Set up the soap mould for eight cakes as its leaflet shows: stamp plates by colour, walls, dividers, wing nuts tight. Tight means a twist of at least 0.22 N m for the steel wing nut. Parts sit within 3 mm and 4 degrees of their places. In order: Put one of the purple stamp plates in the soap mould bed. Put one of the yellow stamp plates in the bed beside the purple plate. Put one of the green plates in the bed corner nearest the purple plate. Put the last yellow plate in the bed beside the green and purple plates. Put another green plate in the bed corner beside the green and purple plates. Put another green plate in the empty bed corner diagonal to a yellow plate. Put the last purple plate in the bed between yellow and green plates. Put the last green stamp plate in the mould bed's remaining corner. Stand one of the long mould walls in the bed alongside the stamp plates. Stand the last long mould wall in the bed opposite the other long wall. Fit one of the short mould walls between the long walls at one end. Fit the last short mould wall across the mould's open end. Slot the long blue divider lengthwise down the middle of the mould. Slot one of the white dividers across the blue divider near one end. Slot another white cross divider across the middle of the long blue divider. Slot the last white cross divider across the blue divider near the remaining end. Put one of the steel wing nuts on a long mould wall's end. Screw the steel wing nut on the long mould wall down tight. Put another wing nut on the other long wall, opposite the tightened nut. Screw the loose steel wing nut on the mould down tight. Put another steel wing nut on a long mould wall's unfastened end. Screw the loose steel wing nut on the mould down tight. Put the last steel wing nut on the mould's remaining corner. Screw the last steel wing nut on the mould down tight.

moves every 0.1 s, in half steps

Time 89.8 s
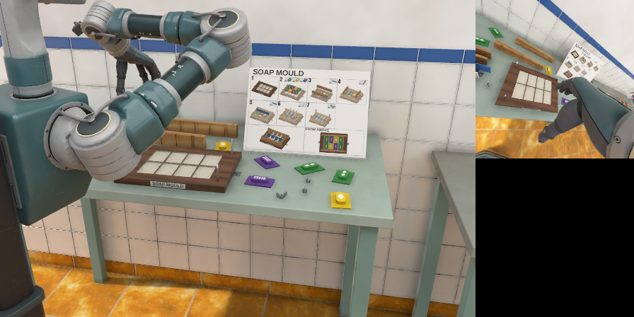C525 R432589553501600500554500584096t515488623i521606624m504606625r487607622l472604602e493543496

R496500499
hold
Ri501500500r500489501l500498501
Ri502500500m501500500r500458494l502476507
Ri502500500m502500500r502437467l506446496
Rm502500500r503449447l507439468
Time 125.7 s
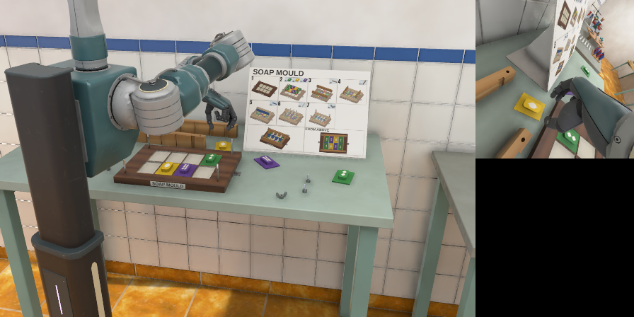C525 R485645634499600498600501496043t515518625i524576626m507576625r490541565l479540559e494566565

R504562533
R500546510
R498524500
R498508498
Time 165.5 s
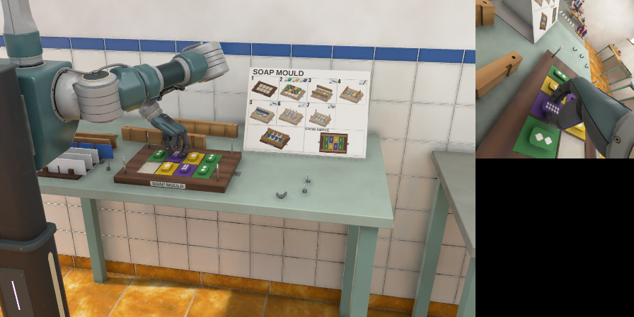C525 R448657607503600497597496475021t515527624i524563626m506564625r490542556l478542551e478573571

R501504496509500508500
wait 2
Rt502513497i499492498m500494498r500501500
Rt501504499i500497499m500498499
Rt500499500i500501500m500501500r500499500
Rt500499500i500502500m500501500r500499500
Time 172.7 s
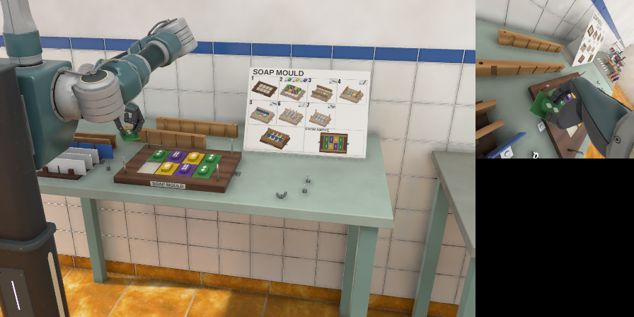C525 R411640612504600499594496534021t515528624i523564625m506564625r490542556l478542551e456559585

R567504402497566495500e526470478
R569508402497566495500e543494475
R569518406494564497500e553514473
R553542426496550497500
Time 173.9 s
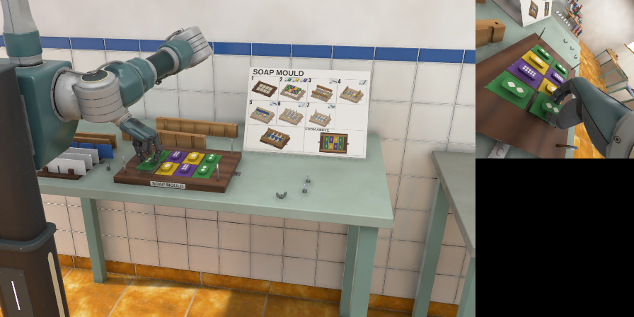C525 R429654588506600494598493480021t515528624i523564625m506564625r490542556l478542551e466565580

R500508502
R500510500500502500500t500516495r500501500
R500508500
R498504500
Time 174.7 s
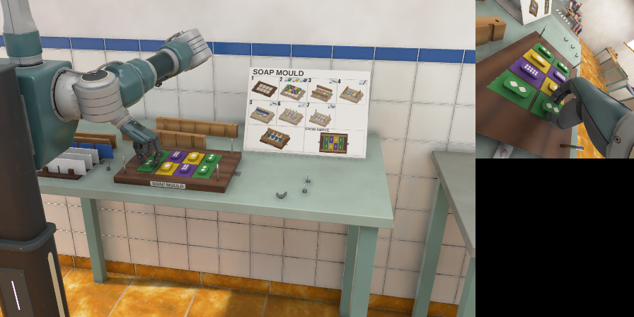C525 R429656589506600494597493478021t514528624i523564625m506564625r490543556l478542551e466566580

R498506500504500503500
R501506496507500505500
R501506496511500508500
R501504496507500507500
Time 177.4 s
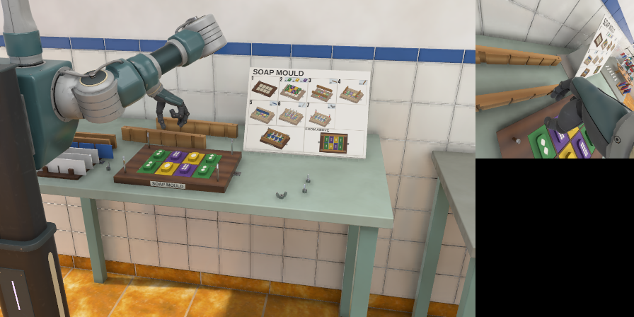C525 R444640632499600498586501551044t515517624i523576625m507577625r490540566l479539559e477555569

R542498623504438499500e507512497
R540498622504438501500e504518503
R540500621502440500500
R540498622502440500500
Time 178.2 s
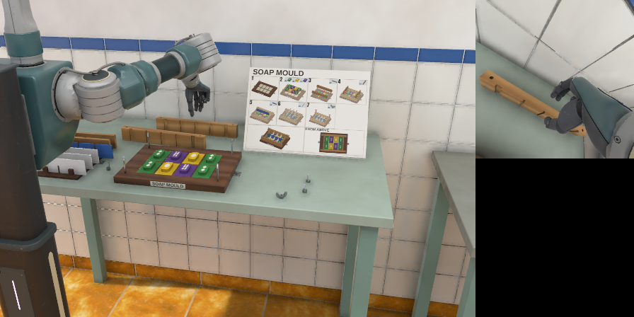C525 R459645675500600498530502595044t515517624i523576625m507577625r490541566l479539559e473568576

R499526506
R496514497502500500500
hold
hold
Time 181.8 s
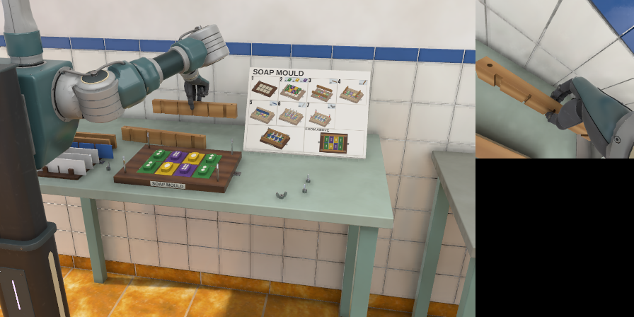C525 R459634666500600499528501596018t515529624i524562626m506562625r490541558l479540552e478561569

R497440390500494500500
R497468376498494500500t501517495i498491497r499501499l500501499
R496486371498494502500
R496496371498494502500e560522401
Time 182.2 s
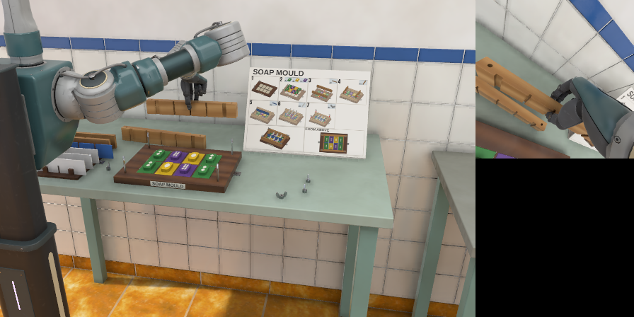C525 R458628640500600500524500597018t515529624i523562626m506562625r490542557l478541551e492556549

R495502373498494500500r500501499
R496516392498494500500
R494528416
R496534451
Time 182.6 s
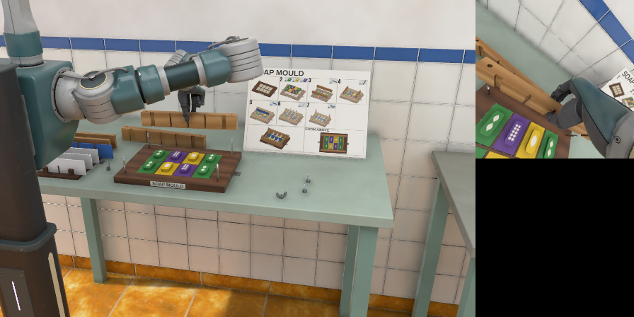C525 R458632620500600499521501598018t515529624i523562626m506562625r490543556l478541551e500562532

R497530481
R497518495
hold
hold
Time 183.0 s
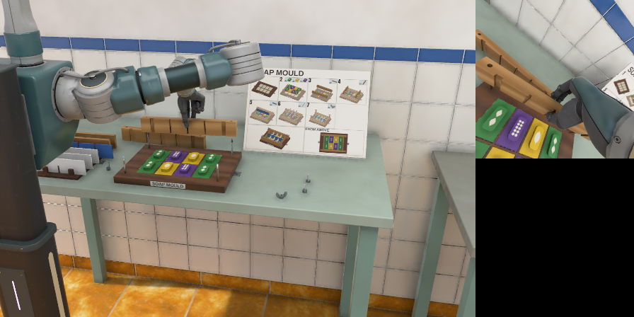C525 R458635619500600499521501598018t515529624i523562626m506562625r490543556l478541551e501564531

R498496498
hold
hold
hold
R498496500
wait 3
R498500500
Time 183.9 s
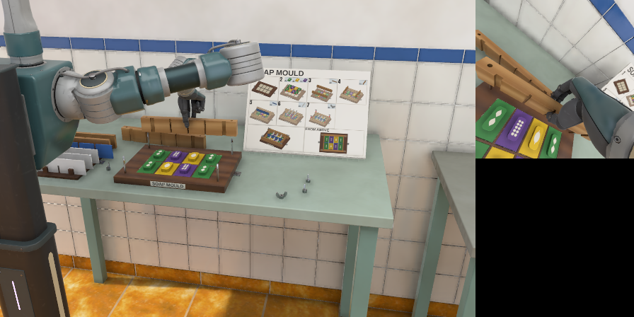C525 R458635619500600499521501598018t515529624i523562626m506562625r490543556l478541551e501564531

R498504500502498502500
R496506499
R498508500502500502500
R496510499
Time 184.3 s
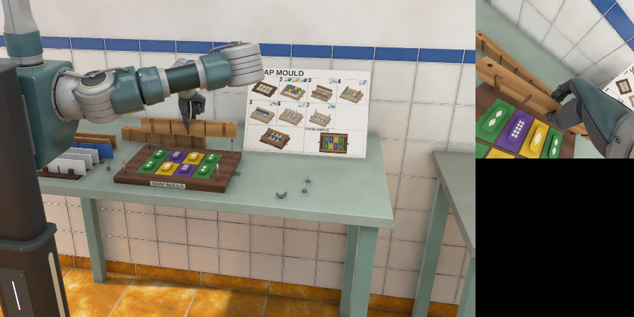C525 R458636619498600500520501598018t515529624i523562626m506562625r490543556l478541551e501565530

R498510498
R498506498
R498506498
R496506499
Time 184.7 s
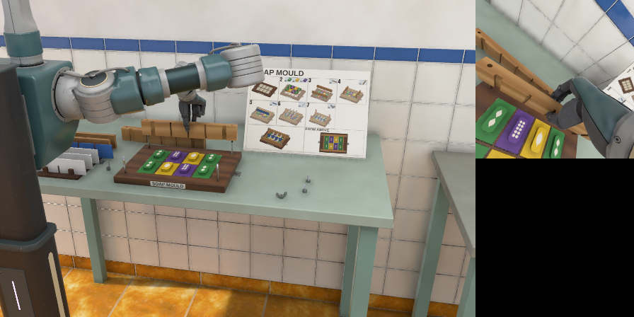C525 R458639619498600500521501598018t515529624i523562626m506562625r490543556l478541551e501566531

R496506499
hold
hold
hold
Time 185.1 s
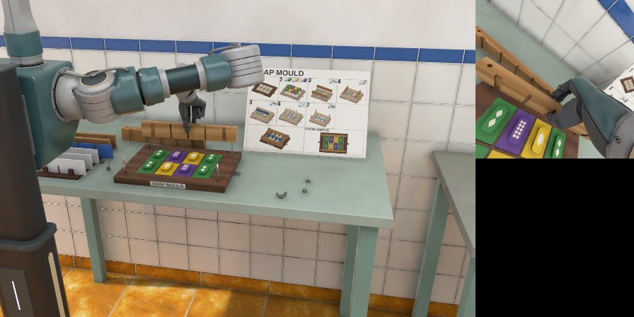C525 R458640619498600500521501598018t515529624i523562626m506562625r490543556l478541551e501566531

R496506497
R496518497
R498526498
R498530498
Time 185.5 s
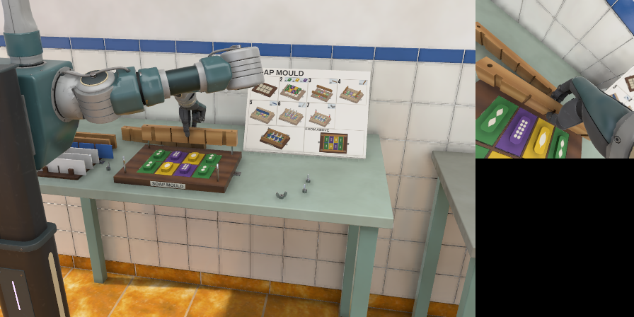C525 R458644619498600500521501598018t515529624i523562626m506562625r490543556l478541551e501568532

R498532498
R496530497
R496524499502500500500
R498518500e502520498
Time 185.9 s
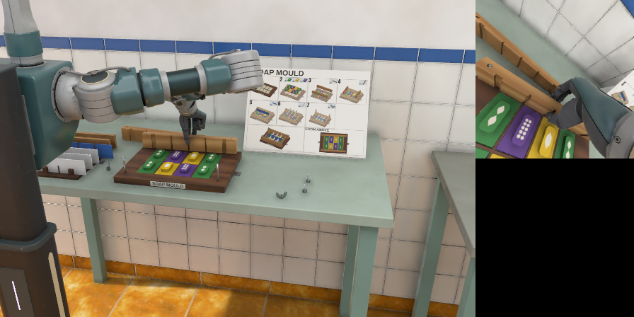C525 R458651619498600500520500598018t515529624i523562626m506562625r490543556l478541551e501570534

R498512500e503520496
R498508500e503516496
R498502500e500506500
hold
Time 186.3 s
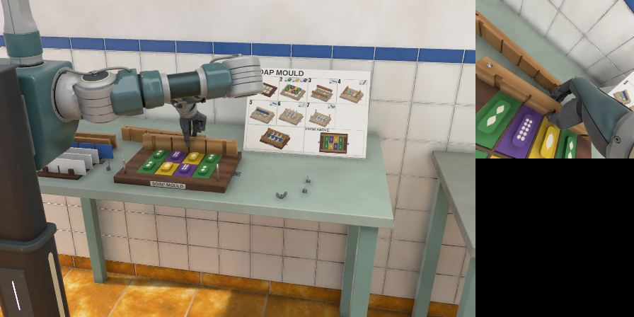C525 R458652619498600500521500598018t515529624i523562626m506562625r490543556l478541551e501573533

hold
R498498500
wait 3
Rt502515496i499492497m500494498
Rt501506499i500497499m500497499
Rt500499500i500501500m500501500
Rt500499500i500501500
Rt500499500i500502500m500502500
Rt500499500i500503500m500503500
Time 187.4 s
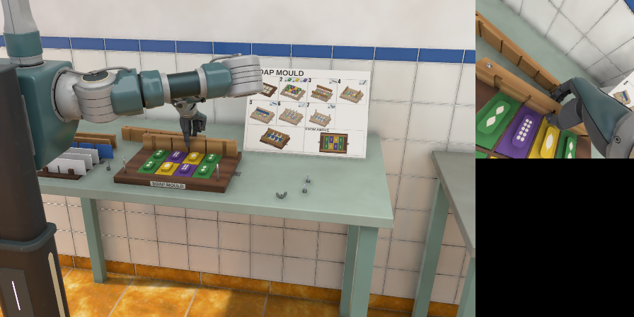C525 R458652620498600500521500598023t515526625i523564626m506564625r490543556l478541551e501573533

Rt500496500i500505500m500505500r500500501
Ri500505500m500505500r500498503l501498503
Rt500498500r500498506l500498505
Rt501501500r500499504
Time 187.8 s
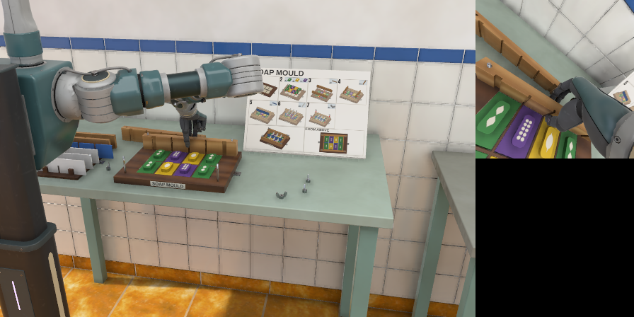C525 R458652620498600500521500598031t514522625i523569626m506569625r490540561l478539555e501573533

Rt501501500i500502500m500501500
R496490497t500495500i500507500m500507500r500500502l501500502
R496476499t500494500l501500502
R489450506r500500502
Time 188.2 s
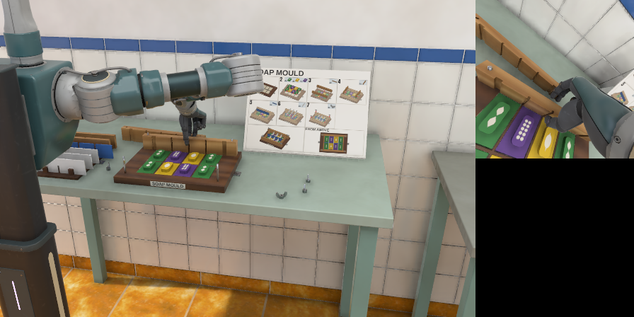C525 R458649620498600500521500598041t515519625i523575626m506575625r490541563l479539557e501573533

R479430517500502500500r500500502l500500502
R451442546498506498500r500500502
R424472576498508498500r500500502l500500502
R407492596498510498500e435478629
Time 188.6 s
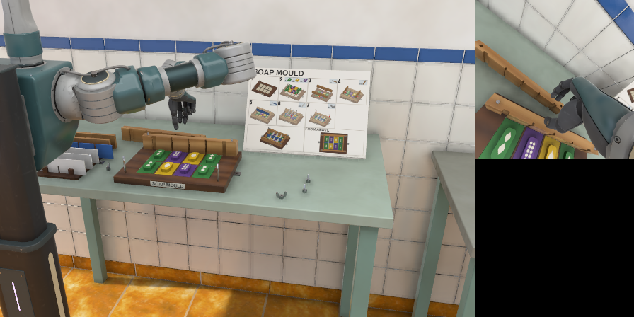C525 R447640632499600500525501597044t515517625i523576626m506576625r490541565l478539559e496568545

R407500596498512498500e422486627
R417512581500510498500e423500607
R435530562500508500500
R462538534
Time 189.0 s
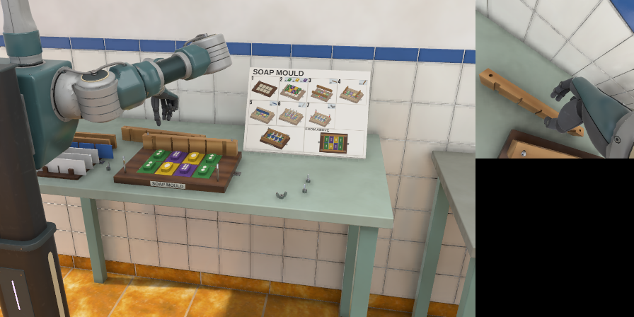C525 R431644648499600498531502595044t515517625i523576626m506576625r490541566l479539560e481567568

R485536514
R498522500
R498508498
hold
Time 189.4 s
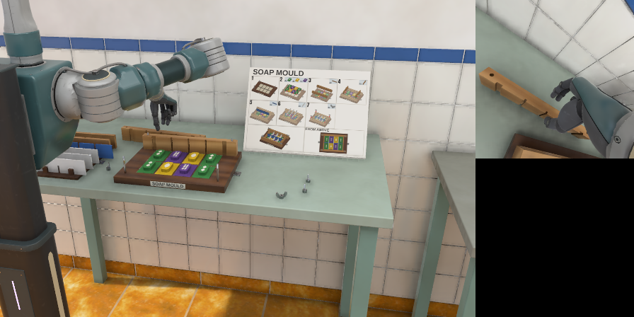C525 R431648649499600499532501595044t515517625i523576626m506576625r490541566l479539560e479570570

R496498499500500498500
hold
hold
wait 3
R499498496
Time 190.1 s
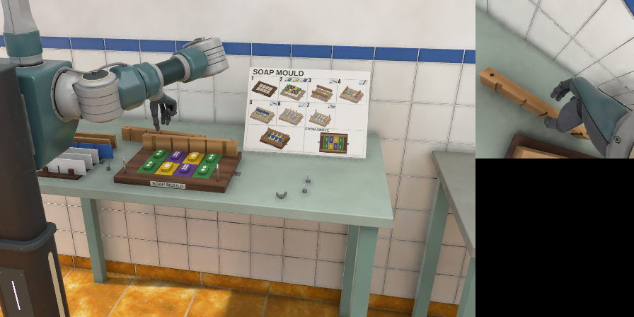C525 R430648649500600499532501595044t515517625i523576626m506576625r490541566l479539560e479570571

hold
hold
R498500500
hold
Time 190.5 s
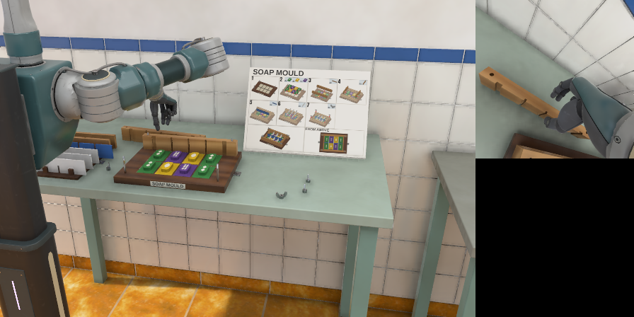C525 R431648649500600499532501595044t515517625i523576626m506576625r490541566l479539560e479570570

R498504498
R498512498
R498522498500502500500
R498534498
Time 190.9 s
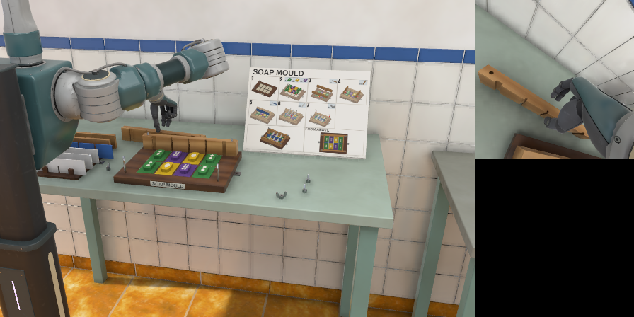C525 R431650649500600499532501595044t515517625i523576626m506576625r490541566l479539560e479571571

R498538498
R500532498
R498522498t500505500i500495500m500495500
hold
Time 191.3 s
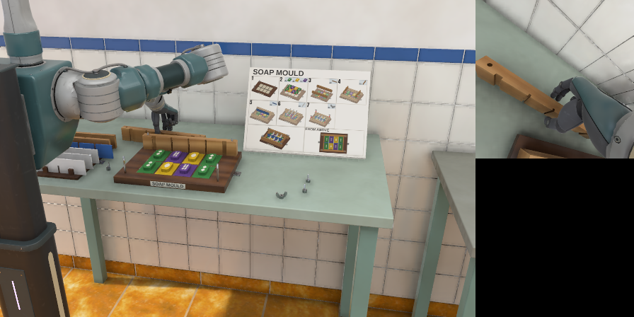C525 R431657648500600499532501595042t515518625i523575626m506575625r490541566l479539560e478575572

Rt500505500i500494500m500495500
Rt500505500i500494500m500495500
Rt500505500i500494500m500495500
Rt500505500i500494500m500495500
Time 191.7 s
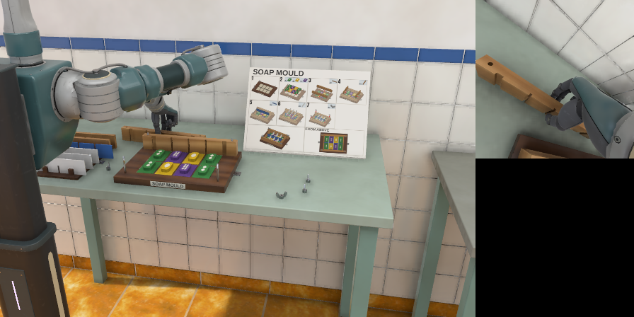C525 R431657648500600499532501595028t515525625i523567626m506568625r490541566l479539560e478575572

Rt500505500i500494500m500495500
Rt500505500i500499500m500495500
Rt500505500m500494500
Rt500505499i500495499m500498499
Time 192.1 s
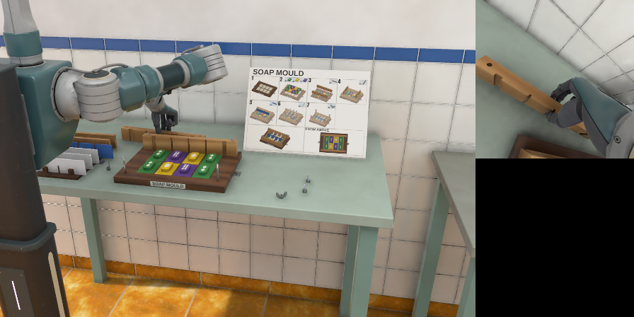C525 R431657649500600499532501595021t515529625i524565626m506564627r490541566l479539560e478575572

Rt501511497i499491498m500495497r500500498l500500498
Rt501517494i499489497m500492495r500500497l501500497
R498494498m500491496
R498480498t501518494i498489497m499490497r500500497l501501497
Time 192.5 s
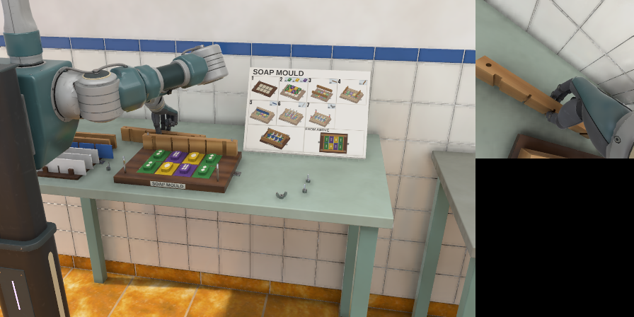C525 R431657648500600499532501595018t515530624i524563626m507564625r490541563l479539557e478575572

R498456498m499491497r500500497
R497428495500504500500t502518495l500500498
R500406488500514500500r500500497l500500498
R502390474500528500500e505440485
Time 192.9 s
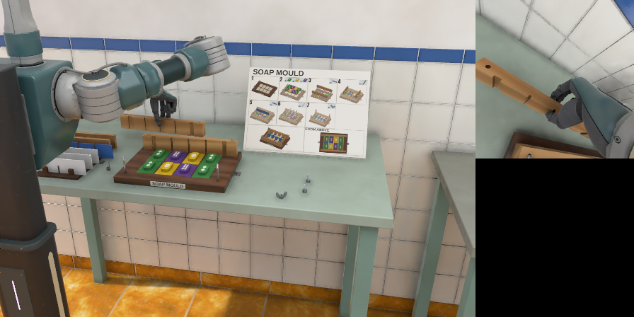C525 R431642647500600499539501592018t515529624i523563626m506563625r490541559l479540554e479568570

R505396458500542500500i499490497r500501497l500501498
R507422446500556500500
R508456441498564500500
R510482439498566500500t503518494r499501498l500501498
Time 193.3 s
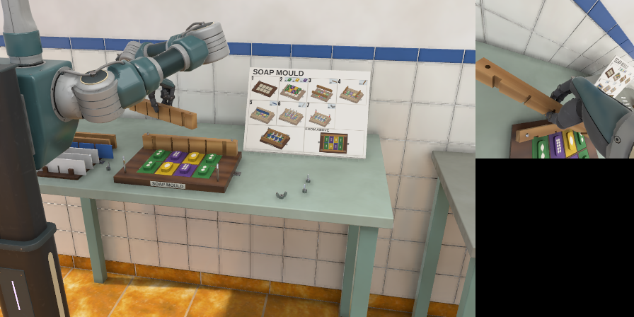C525 R434628636499600500572501569018t515529625i524562626m506563625r490541557l479541553e479559568

R510496439498566500500
R511498437498568500500
R509500437498568500500e488498510
R508500439498568500500e485480507
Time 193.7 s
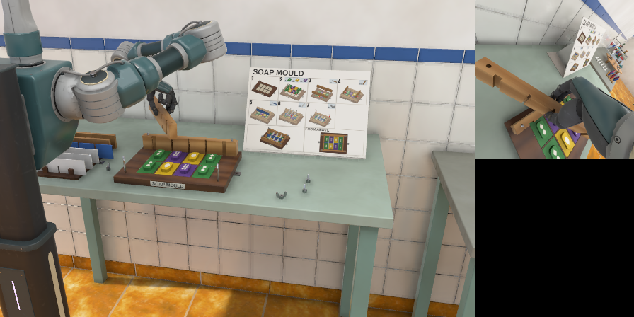C525 R436628623499600500596501528018t515529624i524563626m506563625r490542556l478542551e477558569

R510500439498566500500e479460505
R510498439498566498500e482456501
R511498437498568498500e486464498
R510498439500568500500e497482493
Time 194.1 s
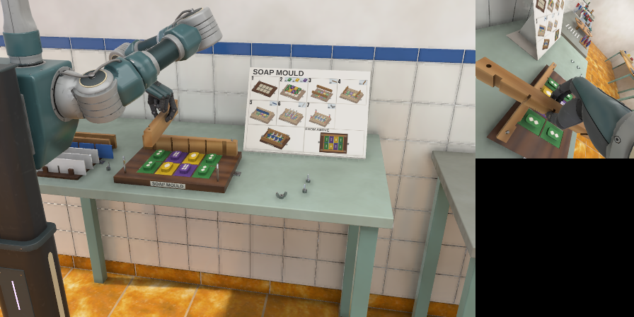C525 R439627611500600501598500480018t515529624i524563626m506563625r490542556l478542551e474550569

R510500439500568500500e510498490
R513500437498568500500e519508485
R512500439498568500500e524508480
R510498439498568500500e529508474
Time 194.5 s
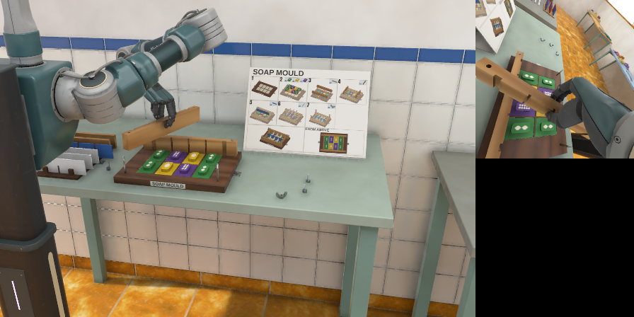C525 R442628598500600501578500437018t515529624i524563626m506563625r490542556l478542551e477550566

R510498439498568500500e534506467
R510500439498566500500
R510500439498566500500
R510498439500566502500
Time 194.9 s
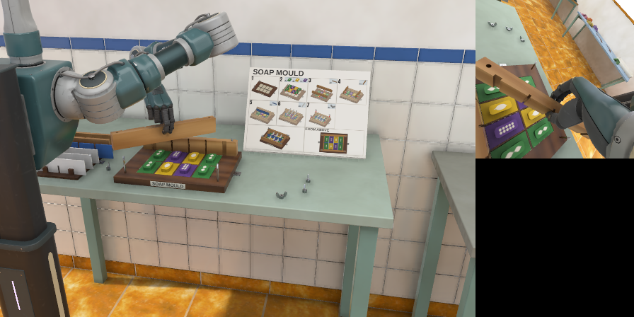C525 R444628586501600500540500408018t515529624i524563626m506563625r490542556l478542551e485552558

R510498439500568502500
R510498439498566500500
R512504441498562500500
R509516449498554500500
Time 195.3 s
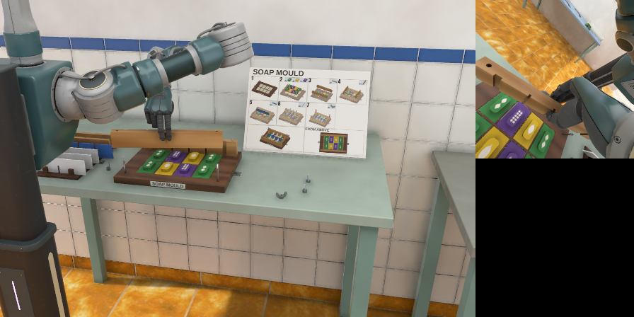C525 R447628573501600500494500400018t515529624i524563626m506563625r490542556l478542551e494556544

R506528463500542500500
R501532480500522500500
R499526494
hold
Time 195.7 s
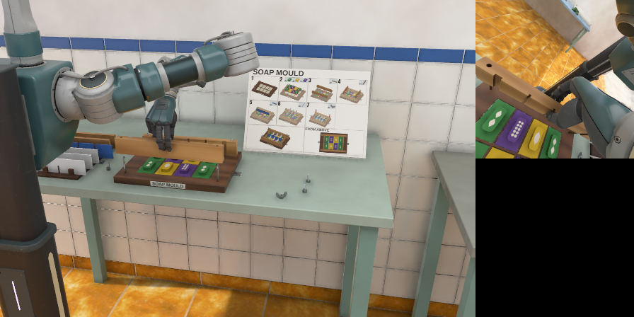C525 R448635570501600499480500402018t515529624i524563626m506563625r490542556l478542551e498560538

R496500499500500500500
hold
R498498498
R498500500
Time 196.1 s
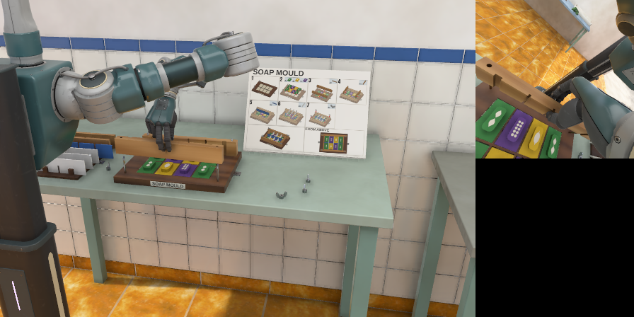C525 R448635570501600499480500402018t515529624i524563626m506563625r490542556l478542551e498561538

R496502499498500498500
R496504499496500497500
R496506499494502497500
R496508499
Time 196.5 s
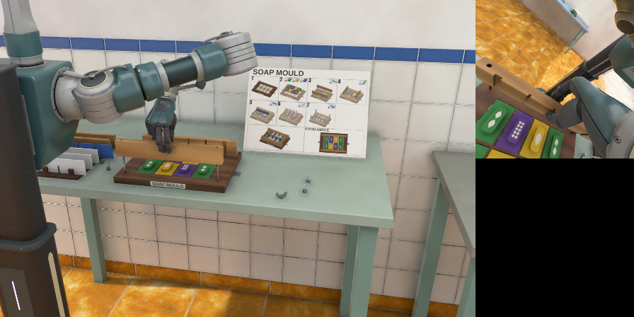C525 R448636570503600496479497402018t515529624i524563626m506563625r490542556l478542551e497561540

R496508499
R498508498
R498506498
R498494498
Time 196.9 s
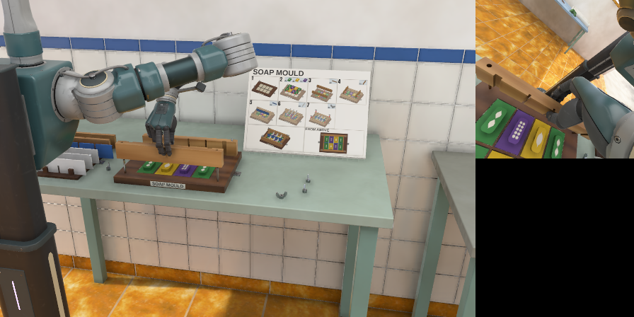C525 R448638570503600496479497402018t515529624i524563626m506563625r490542556l478542551e497562541

hold
hold
hold
R496498499
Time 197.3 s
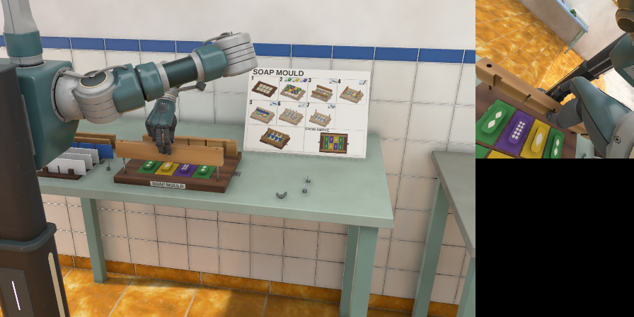C525 R448637570503600496479497402018t515529624i524563626m506563625r490542556l478542551e497561541

hold
R498496498
R498492498
hold
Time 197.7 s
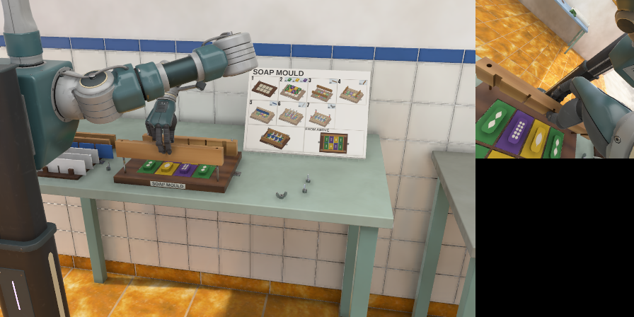C525 R448636570503600496479497402018t515529624i524563626m506563625r490542556l478542551e497561541

R496498499500498498500
R496504499
R496506499t502518495i498489497r500501500
R498506500
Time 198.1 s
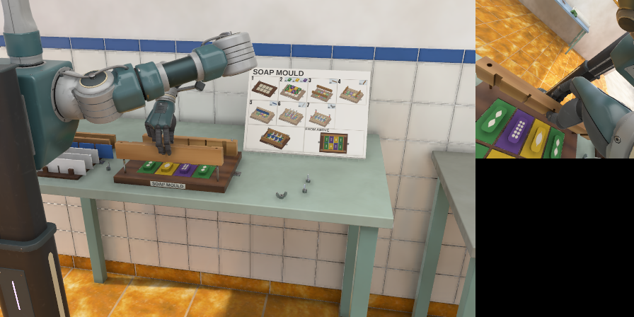C525 R447638570503600496480497402018t515529624i524563626m506563625r490542556l478542551e497561542

R498504498
R498504498
hold
R498502500
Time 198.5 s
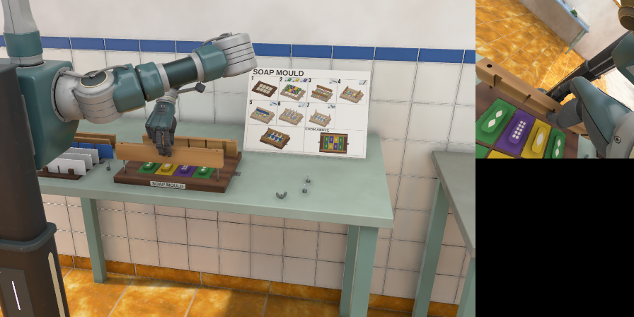C525 R448639570503600496480497402018t515529625i524562626m506563625r490543556l478542551e497562542

R496500499
hold
hold
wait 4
R496506499500500498500
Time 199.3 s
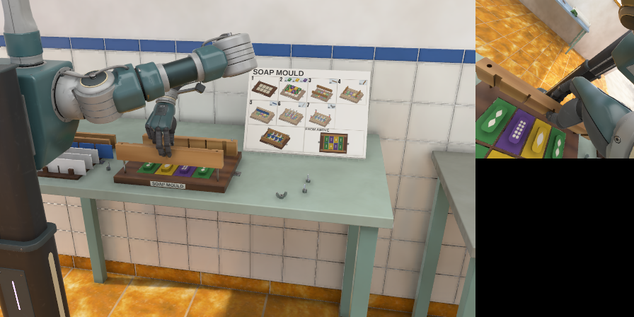C525 R448639570504600496480497402018t516529625i524563626m506563625r490543556l478542551e497562542

R496518499
R496526499e501520506
R496530499e504530503
R496532497e501526504
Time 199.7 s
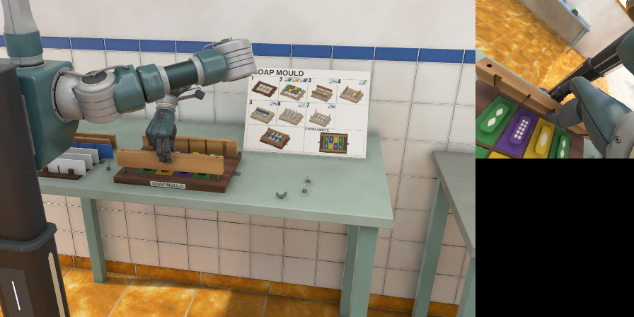C525 R447645570504600496480497402018t516529625i524563626m506563625r490543556l478542551e497565544

R496532497e501520504
R496526497500500498500
R496520497
R496512497
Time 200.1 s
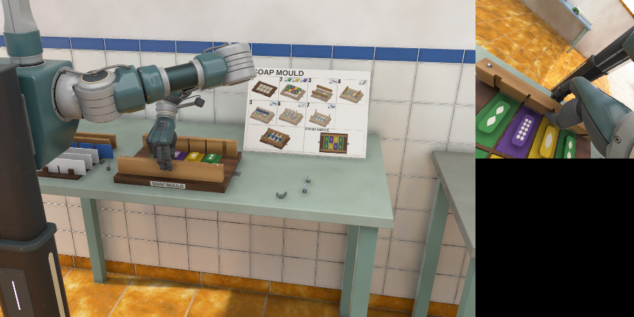C525 R447651569505600496480497402018t516529625i524563626m506563625r490543556l478542551e496568545

R496506497
hold
Rt500518495i498489496m500492497
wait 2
R496502499t500509498i500494499m500496499
Rt501500500i501500500m499500500
Rt500499500i500501500m500501500
Rt500499500i499502500m500502500
